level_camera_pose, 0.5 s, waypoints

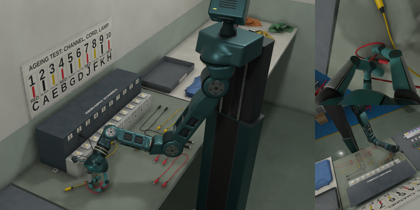R -238 1199 1231, -14 96 -24, 49 28 83, 33, tips 0 30 106, 19 11 152, -19 11 152. Base. Camera 2009, 1 53 84, 100 -3 0
R441800558486596476549528583033t500500500i500500500m500500500 B500500500

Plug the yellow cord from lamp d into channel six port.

R440800558486596476549528583080i532519505m469518504
